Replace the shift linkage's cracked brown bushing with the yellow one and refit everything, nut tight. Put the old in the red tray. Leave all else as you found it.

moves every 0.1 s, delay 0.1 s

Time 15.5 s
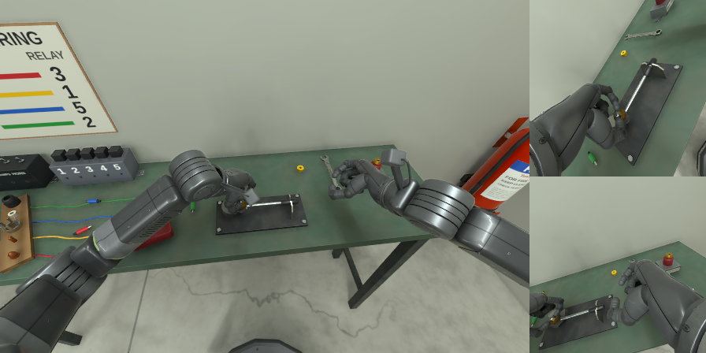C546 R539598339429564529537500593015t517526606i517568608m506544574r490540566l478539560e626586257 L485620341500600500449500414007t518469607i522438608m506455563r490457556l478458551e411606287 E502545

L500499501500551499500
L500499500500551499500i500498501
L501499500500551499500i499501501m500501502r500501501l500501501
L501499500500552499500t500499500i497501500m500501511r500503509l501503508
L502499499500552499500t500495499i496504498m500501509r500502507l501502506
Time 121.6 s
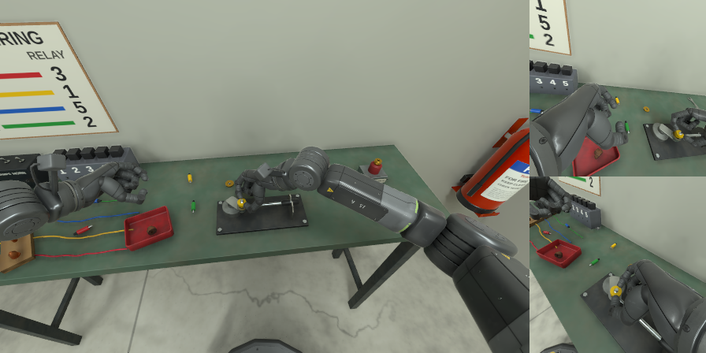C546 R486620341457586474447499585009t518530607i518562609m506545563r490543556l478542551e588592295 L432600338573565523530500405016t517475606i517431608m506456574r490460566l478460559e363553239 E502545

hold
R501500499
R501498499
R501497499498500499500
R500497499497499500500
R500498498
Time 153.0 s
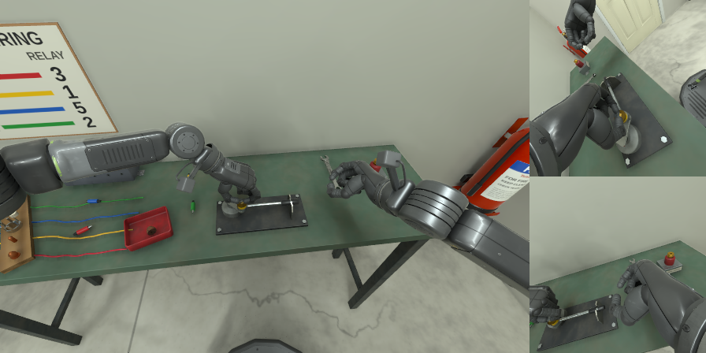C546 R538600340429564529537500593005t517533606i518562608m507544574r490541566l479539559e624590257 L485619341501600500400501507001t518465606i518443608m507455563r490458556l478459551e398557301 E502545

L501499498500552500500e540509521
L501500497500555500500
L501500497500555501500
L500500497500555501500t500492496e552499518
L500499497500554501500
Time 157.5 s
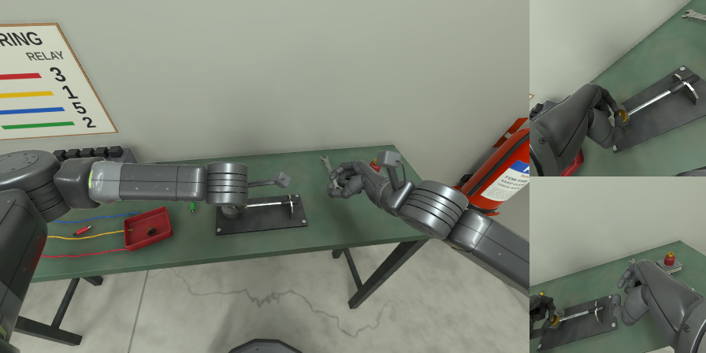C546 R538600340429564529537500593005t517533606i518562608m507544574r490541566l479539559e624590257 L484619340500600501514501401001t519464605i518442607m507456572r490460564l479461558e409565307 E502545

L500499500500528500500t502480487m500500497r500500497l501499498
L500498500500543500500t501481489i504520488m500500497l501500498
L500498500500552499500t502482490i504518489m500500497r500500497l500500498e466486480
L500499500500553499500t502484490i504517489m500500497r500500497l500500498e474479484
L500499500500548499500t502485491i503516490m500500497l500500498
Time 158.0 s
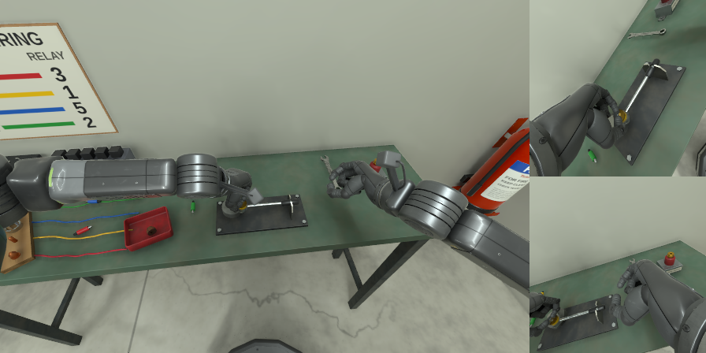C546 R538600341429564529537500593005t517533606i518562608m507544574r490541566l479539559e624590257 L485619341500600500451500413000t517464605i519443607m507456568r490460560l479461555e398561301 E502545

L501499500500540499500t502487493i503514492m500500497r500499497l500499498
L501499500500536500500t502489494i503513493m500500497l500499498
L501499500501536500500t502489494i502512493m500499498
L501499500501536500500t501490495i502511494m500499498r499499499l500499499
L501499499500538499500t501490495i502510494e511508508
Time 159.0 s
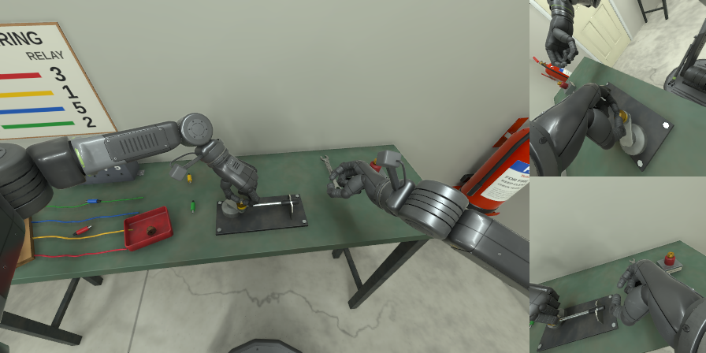C546 R538600340429564529537500593005t517533606i518562608m507544574r490541566l479539559e624590257 L485619341500600500409500541001t518465606i519443608m507455562r490457556l478458551e404560305 E502545

L501499497500554500500e550501521
L501499497500555501500
L501499497500555501500t501491496
L501499497500540501500t501490495i502509495e537496509
L500499497500520501500
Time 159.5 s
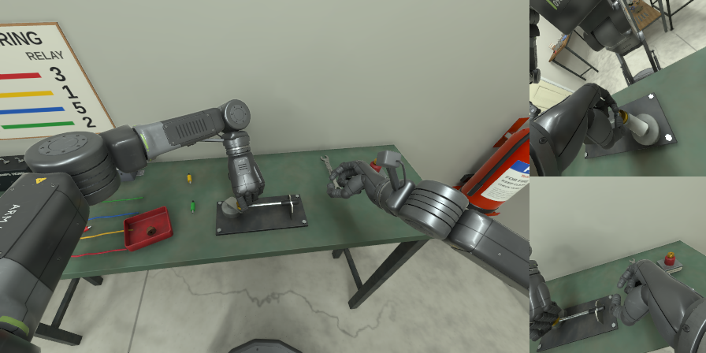C546 R538600340429564529537500593005t517533606i518562608m507544574r490541566l479539559e624590257 L486619340501600499478501598001t518466606i519443607m507455562r490457556l478458551e427562313 E502545

Lt500489495i502510495
hold
hold
L500499499500500500500t500490495i501509495
hold
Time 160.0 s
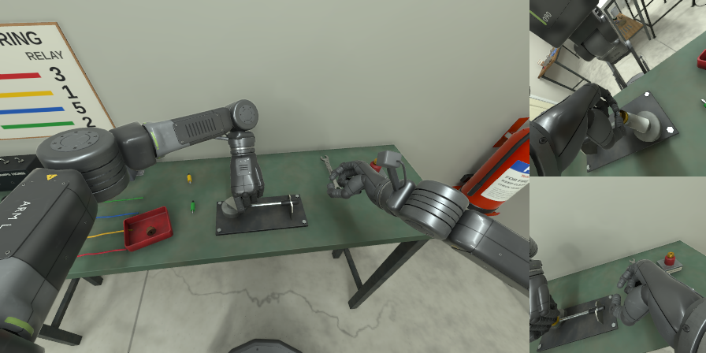C546 R538600340429564529537500593005t517533606i518562608m507544574r490541566l479539559e624590257 L486619340501600499487501599001t518466606i519443608m507455562r490457556l478458551e431560314 E502545

hold
hold
L500499498501497502500t500492496i501507496
L500499498501493502500t500497499i500503499
L500499498500483502500t500501500i500499500
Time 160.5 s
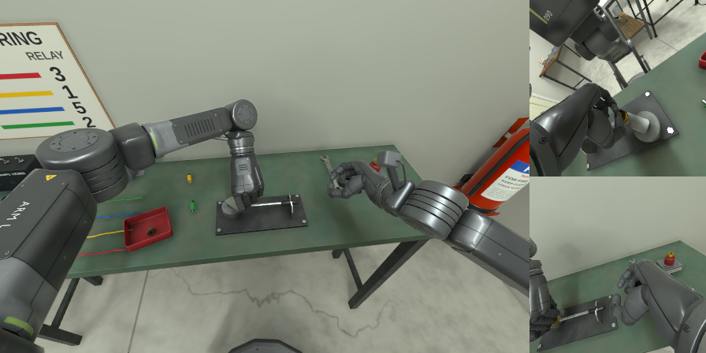C546 R538600340429564529537500593005t517533606i518562608m507544574r490541566l479539559e624590257 L486619340501600499484501599001t518466606i518443608m507455562r490457556l478458551e430561314 E502545

L500499499500473502500i500499500
L500499499500461501500t500502500i500498500e468501492
L499499499500453500500t500503500i500498500
L498499499500449500500t500504501i499496500
L497500499500448500500t500503500e455497481
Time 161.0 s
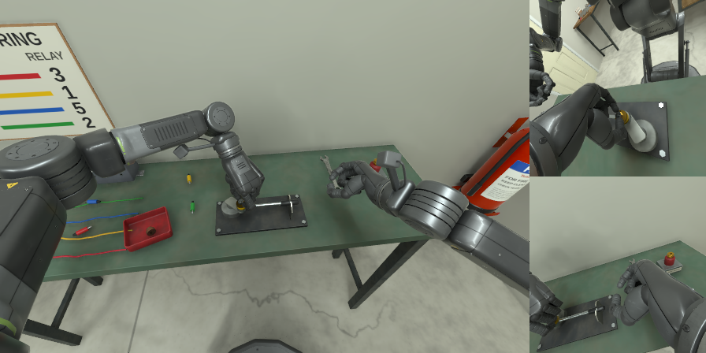C546 R538600340429564529537500593005t517533606i518562608m507544574r490541566l479539559e624590257 L486619340500600500431501572006t518469607i518440608m507455562r490457556l478458551e417562311 E502545

L497499500500448500500t501502499i500499500
L497499500500449500500t500500499i500499500m500500501r500500501l500500501
L498499499500454500500t500498500i500499500m500501506r500500503l500502504e472482484
L499499499500459499500t499498500r500501503l500501503e480475488
L499498499500463499500m499500506r500502507l501502505
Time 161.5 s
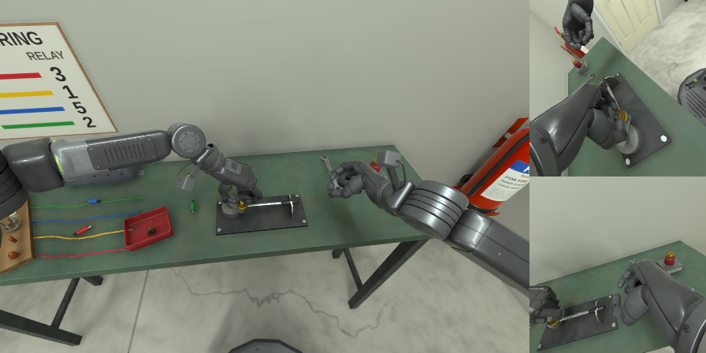C546 R538600340429564529537500593005t517533606i518562608m507544574r490541566l479539559e624590257 L485619341500600500400500493009t518471606i518437608m507456566r490458558l478459553e398557302 E502545

L499498499500465500500m499500506r500501504l500500503
L499499498500467500500m500500505r500500504l500500503e495498496
L499500498500466500500m500500502r500500502l500500502e494521495
L499500499500460500500m500500502r500500502e498537497
L498499501500455500500r500500502l501500501
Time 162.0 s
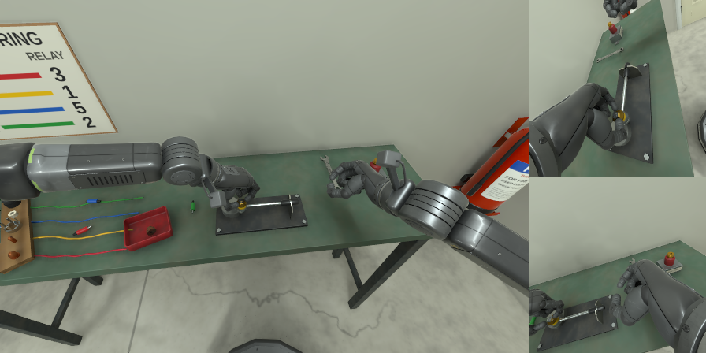C546 R538600341429564529537500593005t517533606i518562608m507544574r490541566l479539559e624590257 L485620340500600500423500436008t518470606i518437608m506456573r490459564l478460558e394553299 E502545

L498499501500451500500r500500502l501500501
L500498500501449500500
L500499499501448501500r500501501
L500499498500450501500l500501501e540507522
L500499498500466501500
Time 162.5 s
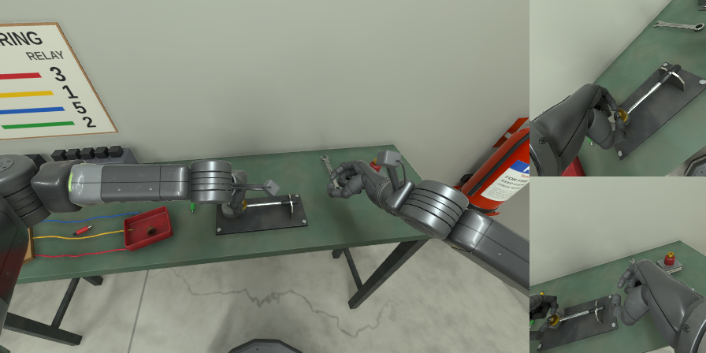C546 R538600340429564529537500593005t517533606i518562608m507544574r490541566l479539559e624590257 L484619340501600500500500400008t518470606i518437608m506457574r490460566l479460559e403565304 E502545

L499499499500486501500
hold
hold
hold
Lt500495501i501505500
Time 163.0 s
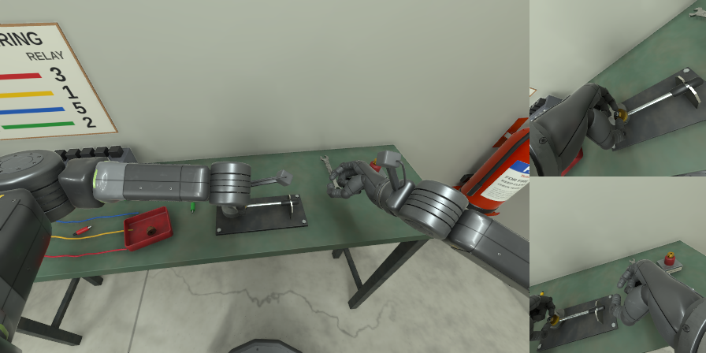C546 R538600341429564529537500593005t517533606i518562608m507544574r490541566l479539559e624590257 L484619340500600501521500402008t518470606i518437608m506457574r490460566l478461560e410566308 E502545

L500499500500501500500
L500499500500503500500t500496500i500505500
L499499499500504500500t500498500i500500499
L499499499500504500500t501494496i502508495m500500499r500500498l501500499
L499499499500505500500t502485490i504516489m500500497r500500497l501500497
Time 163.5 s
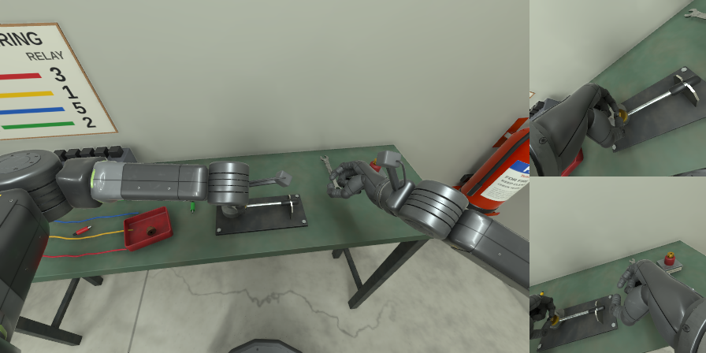C546 R538600340429564529537500593005t517533606i518562608m507544574r490541566l479539559e624590257 L484619340500600500517500401002t518466607i518440608m506457574r490460566l478461560e410565307 E502545

L500499500500507500500t503479486i505522485
L500499499500511500500t502480487m500500497r500500497l501500497
L500498500500527500500i504520487m500500497r500500497l501499497e478491490
L500498500500543499500t502482489i504519488m500500497
L500498500500552499500t503483490i504518489m500500497r500500497l500500498e466485480
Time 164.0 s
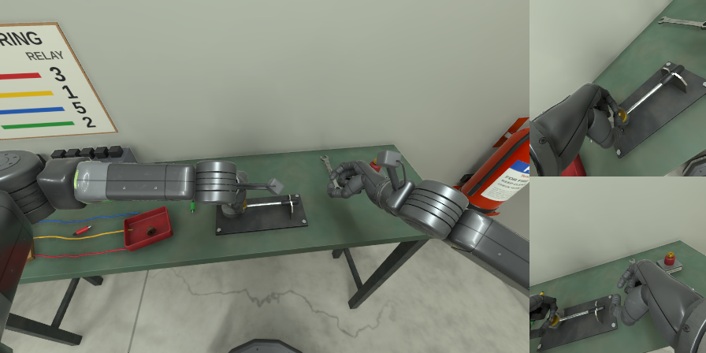C546 R538600340429564529537500593005t517533606i518562608m507544574r490541566l479539559e624590257 L484619340499600500487500401000t517464605i519443607m506456569r490460562l479461555e405564305 E502545

L500499500500553499500t503484491i503517490m500500497l500500498e474480484
L501499500501547499500t502486492i503516491m500500497r500499497l500500498
L501499500501540499500t502488493i503514492m500500497l500499498
L501499500500537500500t502489494i503513493m500500497r500499498
L501499500500537500500t502490495i502511494m500499498r500499498l500499499
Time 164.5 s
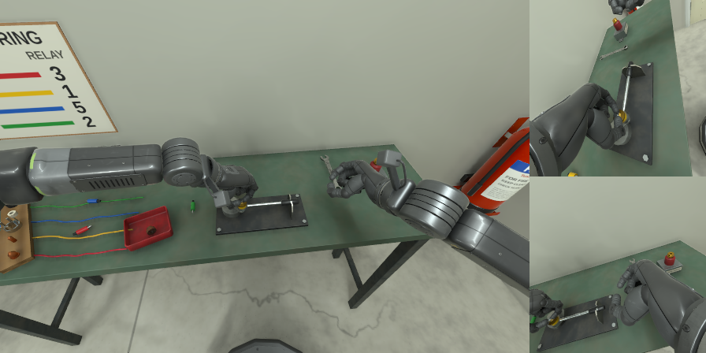C546 R538600340429564529537500593005t517533606i518562608m507544574r490541566l479539559e624590257 L485619341500600500418500442000t517465606i518443607m506456565r490459558l479460552e394556298 E502545

L501499499501536500500t501490495i502510494l500499499e507501505
L501499499501537499500t501491496i502509495m500499499r500499499
L501499499500541500500t501492496r499499499l500499499e515511510
L501499499500545500500i502508495r499498499
L501499498500550500500
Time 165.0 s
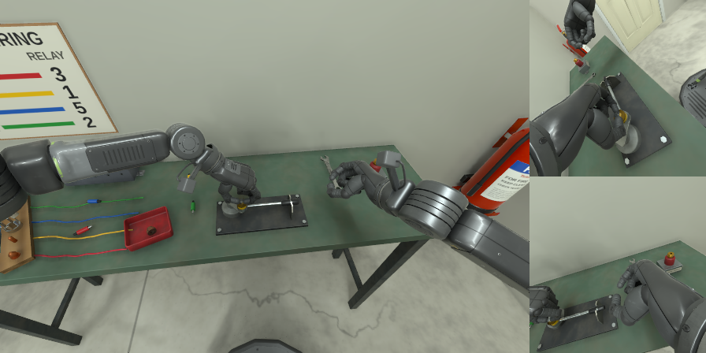C546 R538600340429564529537500593005t517533606i518562608m507544574r490541566l479539559e624590257 L485619341500600500400500506001t518465606i519443608m506455563r490458556l478458551e398558301 E502545

L501499498500553500500i501508496e540509521
L501499497500555500500
L501499497500555500500e549498520
L501499497500555501500i502508495
L501499497500553501500
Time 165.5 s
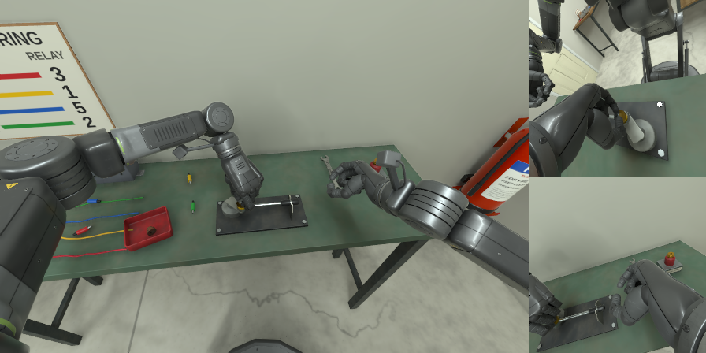C546 R538600340429564529537500593005t517533606i518562608m507544574r490541566l479539559e624590257 L486619340501600500445501584001t518466606i518443608m506455563r490457556l478458551e417562311 E502545

L500499497500540501500
L500499497500519501500
hold
hold
L499499499500500500500
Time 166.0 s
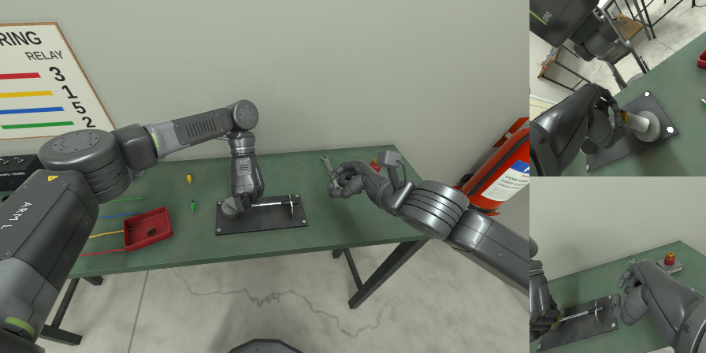C546 R538600340429564529537500593005t517533606i518562608m507544574r490541566l479539559e624590257 L486619340501600499487501599001t519466606i519443607m506455563r490457556l478458551e431561314 E502545

hold
hold
hold
L499499499500500500500
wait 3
L500499498501497501500t500492496i501507496
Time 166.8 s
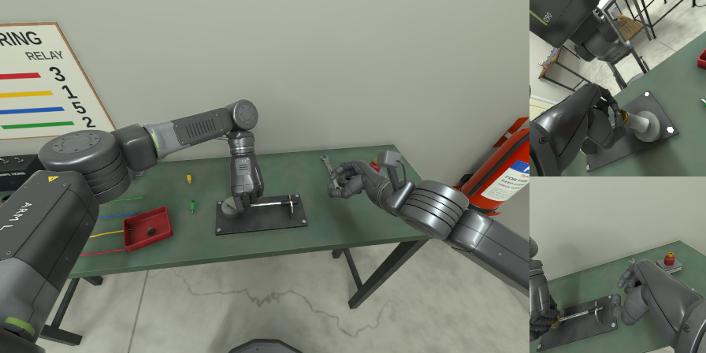C546 R538600340429564529537500593005t517533606i518562608m507544574r490541566l479539559e624590257 L485619340501600499487502599001t519466606i519443608m506455563r490457556l478458551e431561314 E502545

L500499498501493502500t500497499i500503499
L500499498500483501500t500501500i500499500
L500499499500473500500i500499500
L499499499500461500500t500502500i500498500e466502491
L499499500500453500500t500502500i500498500
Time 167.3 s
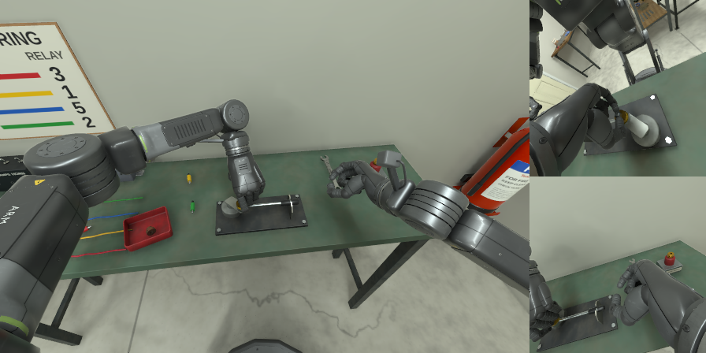C546 R538600340429564529537500593005t517533606i518562608m507544574r490541566l479539559e624590257 L486619340500600499459501591004t518467606i519442608m506455563r490457556l478458551e426562313 E502545

L498499500500449500500t500503500i499496500
L498499500500448500500t501503500i500497500e453497480
L497499499500447500500t501502499
L497499500500449499500
L498498500501453499500t499498500i499499500m500501505r500502504l500502504e471482483
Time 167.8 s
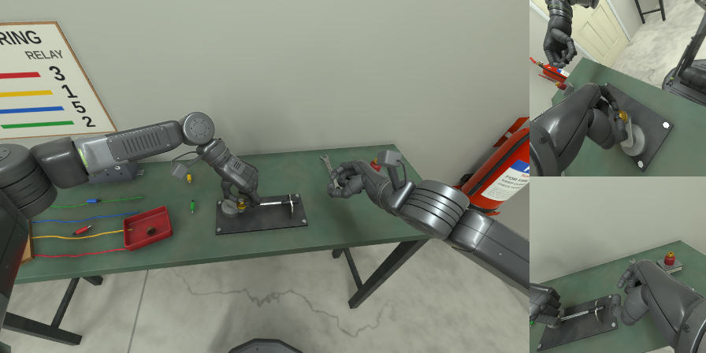C546 R538600340429564529537500593005t517533606i518562608m507544574r490541566l479539559e624590257 L485619340499600499403500525010t519471606i519438608m506455563r490457556l478458551e404561305 E502545

L499498499501459499500m500501506r500501504l500501503
L499498499500462499500m500500506r500502507l501502506e488476492
L499500498499464500500m500500506r500500504e491484494
L499499498500465500500m500500505r500500503l500500503e493501495
L499500498500464500500m500500504r500500502l500500502e495524495
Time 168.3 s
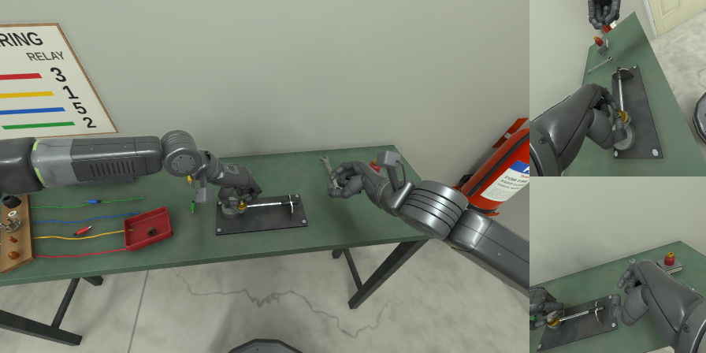C546 R538600341429564529537500593005t517533606i518562608m507544574r490541566l479539559e624590257 L485620341500600500410500456008t518469606i518437608m506456571r490459563l478461557e395552299 E502545

L499499500500459500500r500500502e500537497
L498498501500454500500
L498499500500450500500m500500501r500500502l501500501
L499499500501449500500r500501501l501500501
L500500499500448501500e537514521
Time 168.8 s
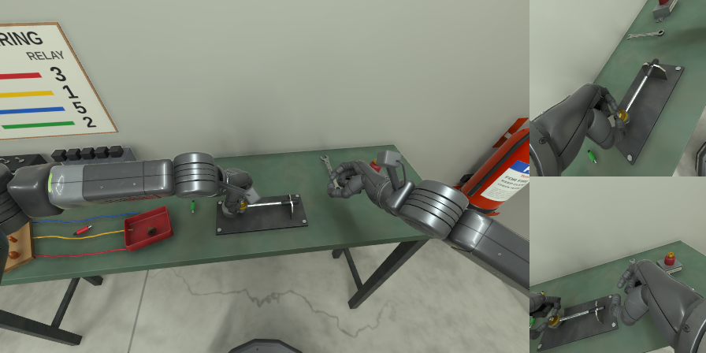C546 R538600341429564529537500593005t517533606i518562608m507544574r490541566l479539559e624590257 L484619340501600500467500406007t518469606i518437608m506456574r490459565l478461559e397565300 E502545

L500499498500452501500e540505522
L500499499500470501500
L499499499
hold
hold
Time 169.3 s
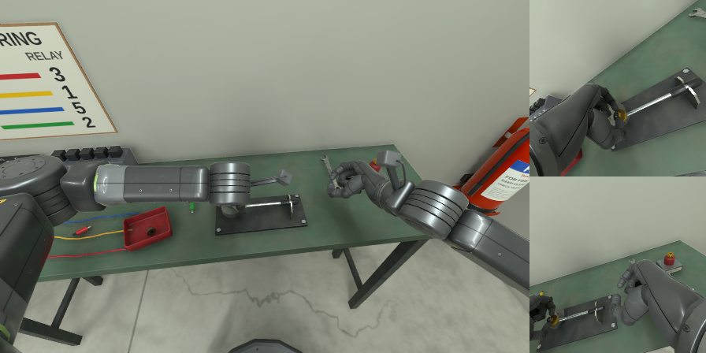C546 R538600340429564529537500593005t517533606i518562608m507544574r490541566l479539559e623590257 L484619340500600501521500402007t518469606i518437608m506456574r490460566l479461559e410568307 E502545

hold
Lt500495500i500505500
L499500500500501500500
L499499500500502500500i500505500
L499499499500503500500t500502500i500501500
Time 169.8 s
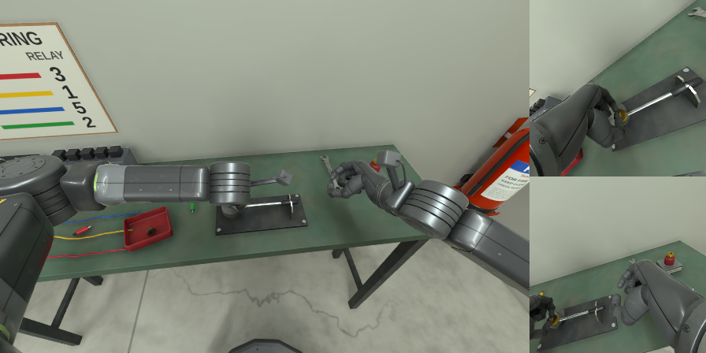C546 R538600340429564529537500593005t517533606i518562608m507544574r490541566l479539559e624590257 L484619340500600500520500402003t518466607i518440608m506456574r490460566l479461559e410568307 E502545

L499499499500504500500t501493496i502508495m500500499r500500499l500500499
L499500499500505500500t502484490i504516489m500500497r500500497l500500497
L500499499500507500500t503478486i505521485
L500499499500512500500t502480487m500500497r500500497
L500499499500527500500t502479487i505521486m500500497r500500497l501499498e478490490
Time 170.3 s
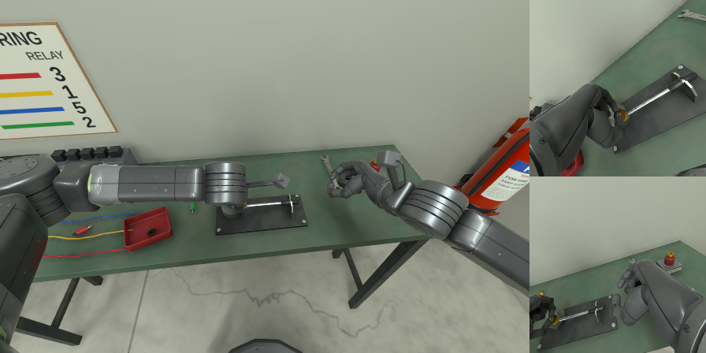C546 R538600340429564529537500593005t517533606i518562608m507544574r490541566l479539559e624590257 L484619340500600500510500401000t519464605i518442607m506456571r490460563l478461556e408567306 E502545

L500499500500543499500t502480488i505520487m500500497l501499498
L500498500500551499500t502482489i504518488m500500497r500500497l501499498
L500498500500552499500t502484491i503517490m500500497r500499497l500500498e473486483
L501498500500546499500t502486492i503516491m500500497l500500498e485475492
L501498500501538499500i503515491m500500497r500499497l500500498e495466499
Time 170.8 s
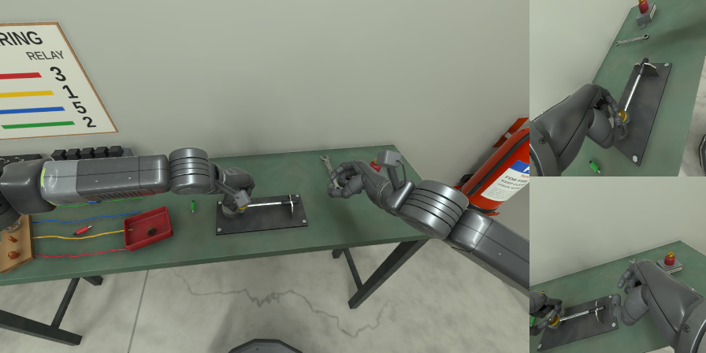C546 R538600340429564529537500593005t517533606i518562608m507544574r490541566l479539559e624590257 L485620340500600499438500422000t517464605i519442607m507456567r490459559l479460553e395562299 E502545

L501499500501535500500t502488493i502514492m500500497l500499498e502467503
L501498500501533500500t503489494i502512493r500499498
L501498500500533500500t502489494m500499498
L501498500500534499500t502489494i502511494r500498499e508507506
L501498499500537499500t501490494i502510494
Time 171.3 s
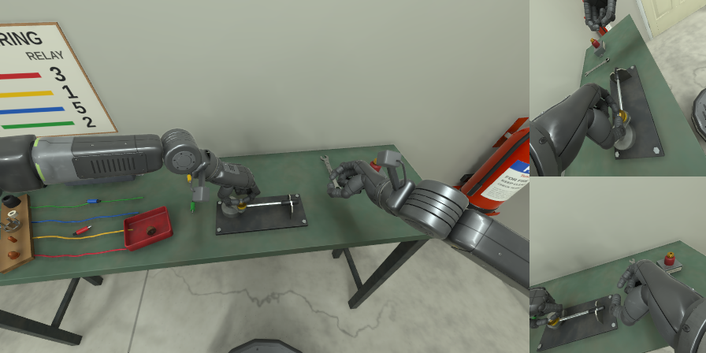C546 R538600340429564529537500593005t517533606i518562608m507544574r490541566l479539559e624590257 L485620341500600500404500472001t518465606i518443607m507455563r490458556l478459551e395551300 E502545

L502498499500542500500t501490495
L502499498500547500500
L502499498500551500500t501491495i502509495e535513519
L501499497500553500500
L501499497500555500500
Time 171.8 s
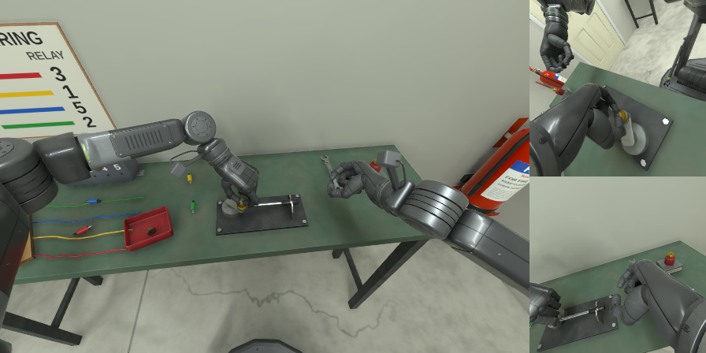C546 R538600340429564529537500593005t517533606i518562608m507544574r490541566l479539559e624590257 L486620341500600500413500549001t518465606i519443608m507455563r490457556l478459551e406559306 E502545

L501499497500555500500e550501519
L501499496500555501500
L500499496500549501500
L500498497500529501500t501489495i502510495
L500498497500511501500
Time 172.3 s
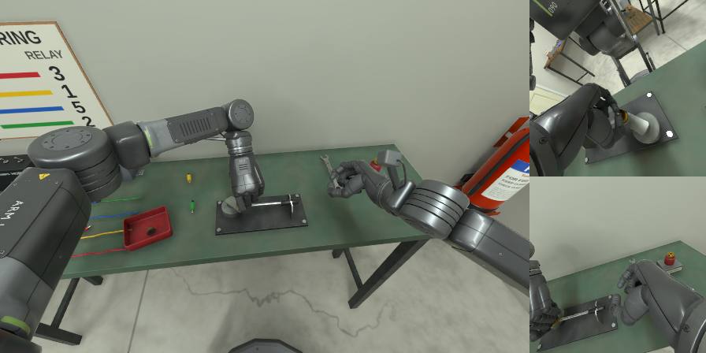C546 R538600340429564529537500593005t517533606i518562608m507544574r490541566l479539559e624590257 L486619340501600499483501599001t519465606i519443607m507455563r490457556l478459551e428560314 E502545

hold
L499499498t500490495i499508495
Lt501491496
L499499498500498501500t500496498i499504498
L500499498500495501500t501500500i502500500e498497500
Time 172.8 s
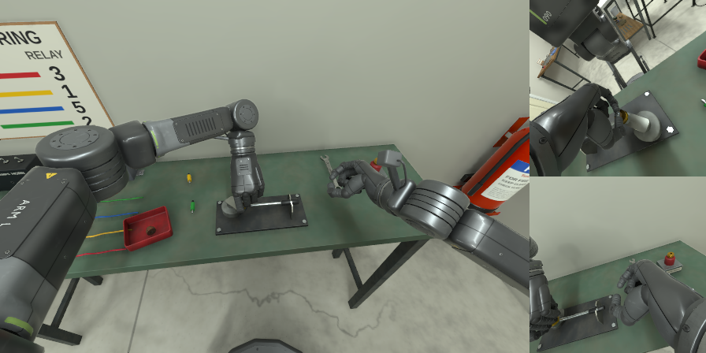C546 R538600340429564529537500593005t517533606i518562608m507544574r490541566l479539559e624590257 L486619340501600499487501599001t518466606i520443608m507455563r490457556l478459551e431560315 E502545

L500499498500487501500t501501500i502499500
L499499499500476501500t500502500i501499500
L499500499500464501500t500503500i501498499
L498500499500455501500t500504500i501496500m500500501e460502488
L497499499500450500500t500504500
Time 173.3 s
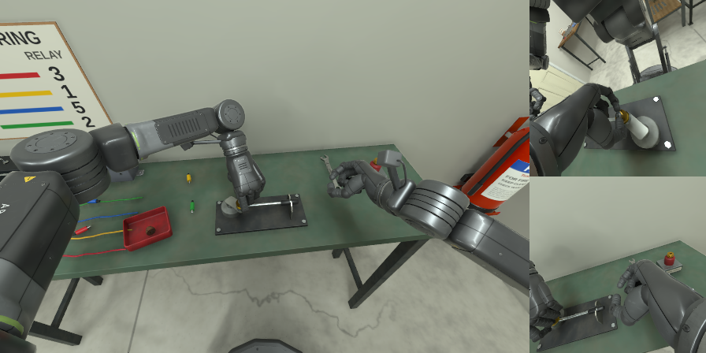C546 R538600340429564529537500593005t517533606i518562608m507544574r490541566l479539559e623590257 L486619340500600500449500586006t518469606i522441608m507455563r490457556l478459551e423560313 E502545

L497499500500448500500e452495480
L497499500500448500500
L497499500500448500500t500498500i498499500m500501505r500501502l501502503e462488480
L498499499500453499500i497499500m500502507r500502506l501502505
L499498499501460499500i496499500m500502508r500502504l500501504e481476488
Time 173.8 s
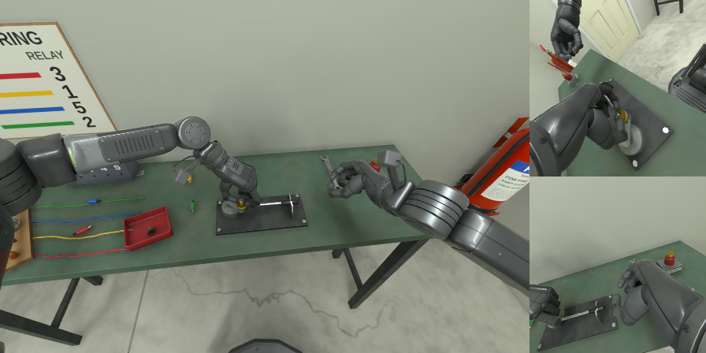C546 R538600340429564529537500593005t517533606i518562608m507544574r490541566l479539559e624590257 L485620341500600499401500512009t518471606i522437608m507456566r490458557l479460552e402557304 E502545

L499499499501465500500m500500506r500502506l500500502
L499498500500467500500r500501505l500500502
L499499499499468499500i499500500e495490496
L500499498500469499500m500500501e494507496
L499500498500466500500r500500501l500500502e494528496
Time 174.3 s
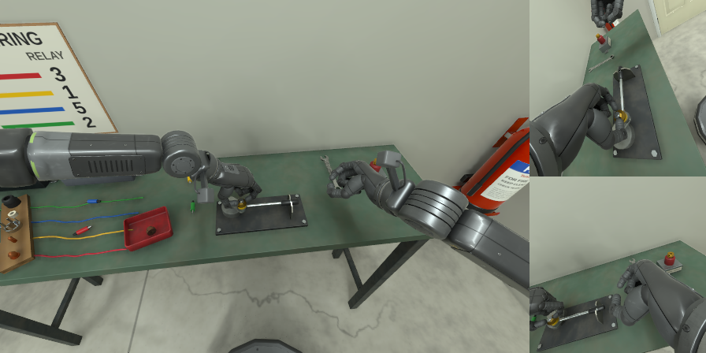C546 R538600340429564529537500593005t517533606i518562608m507544574r490541566l479539559e624589257 L485619341500600500412500453008t518470606i518437608m507456573r490460565l478461557e395547300 E502545

L498499500500460500500e498541497
L498500500500453500500
L499499500500450500500l501500501
L500499500500449501500
L500499499500449501500
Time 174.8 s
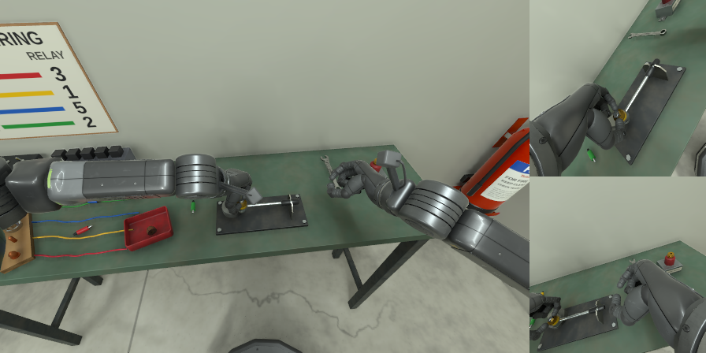C546 R538600341429564529537500593005t517533606i518562608m507544574r490541566l479539559e624590257 L485619340501600500469500405008t518470606i518437608m507457574r490460566l479461559e397562301 E502545

L500499498500454501500e537507520
L499499499500472501500
hold
hold
hold
